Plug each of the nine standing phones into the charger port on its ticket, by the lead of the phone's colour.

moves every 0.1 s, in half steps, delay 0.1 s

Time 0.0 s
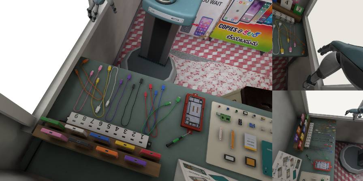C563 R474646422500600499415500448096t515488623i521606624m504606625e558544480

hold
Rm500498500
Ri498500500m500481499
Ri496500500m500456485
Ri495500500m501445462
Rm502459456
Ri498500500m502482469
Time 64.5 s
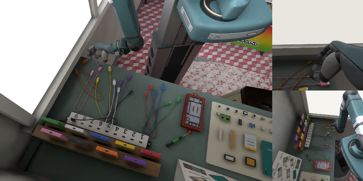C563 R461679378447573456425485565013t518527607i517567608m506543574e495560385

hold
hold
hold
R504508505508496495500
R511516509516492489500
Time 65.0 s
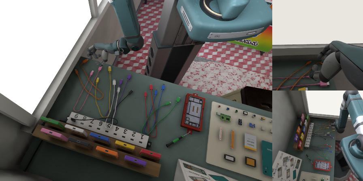C563 R462680378450576458424484562013t518527607i517567608m506543574e495560385

R514524515524488484500
R517528519526486480500
R517530519527484479500
R518530517527482479500
R518530517527482479500
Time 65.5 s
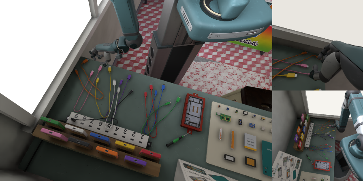C563 R467689383470591473413485547013t518527607i517567608m506543574e496559388

R515530518524482479500
R511524516519484483500
R509518512513488487500
R506510506507494492500
hold
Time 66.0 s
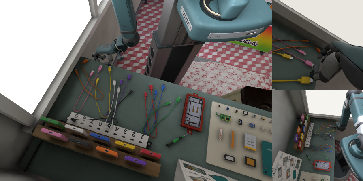C563 R470694387483597482407491536013t518527607i517567608m506543574e496559390

hold
R489508487500496500500
R480520474500492500500
R480530472500492500500
R484534476
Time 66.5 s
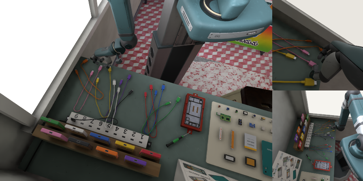C563 R467698383484597482406491532013t518527607i517567608m506543574e495562387

R492528486
R498518496500500500500
R500510500
R500506500
R500506500t500505500i501494499
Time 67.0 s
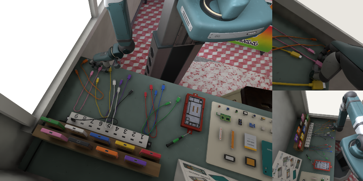C563 R466702381485597481405491531012t518528606i517567608m506543574e495566386

Ri501494500
hold
Ri500495500
Ri500495500
Rt499497501i500499499
Rt499498500i500499498m500500499
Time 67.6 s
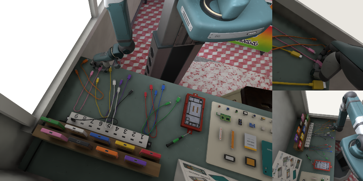C563 R466702381485597481405491531004t518532606i518560609m506543574e495567386

Rm500500497
Rt500501501i501497500
Rm500500497
Ri500498500m500500497
hold
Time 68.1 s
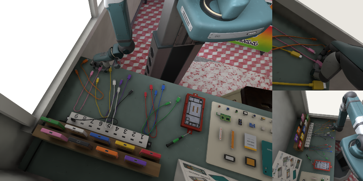C563 R466702381485597481405491531004t518532605i519559608m506543570e495567386

Rt499500500m500501499
Rm500501499
R502502508500502500500
R506502517502502501500
R505504515510492499500
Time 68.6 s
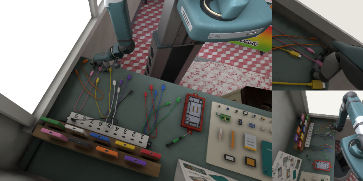C563 R466702383484597483405490531005t518532605i518560608m506544568e495567387

R501506505519480495500
R500504500522474494500
R500504500524474495500
R500504500523472497500
R501504498524472498500
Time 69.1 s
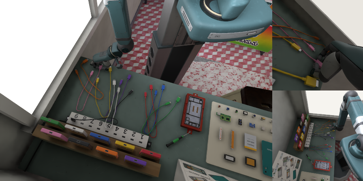C563 R467702384490600498401490509005t519532605i518560608m506544568e495565386

R501504498523472500500
R501504498522474502500
R500504500522474502500
R500504500524472503500
R501504498524472503500
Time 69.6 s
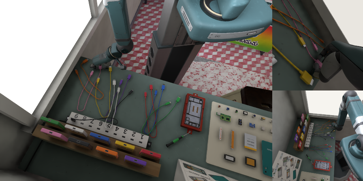C563 R466702384487597518403490480004t518532605i518560608m506544568e495565385

R501504498525474505500
R501506498524474507500
R503506499525474508500
R502506501524474510500
R502506501524476510500
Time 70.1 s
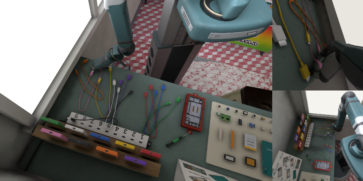C563 R466702385475591533410491458004t518533605i518560608m506544568e495567383

R503506499525476513500
R501506498523478512500
R500506500515486506500
hold
hold
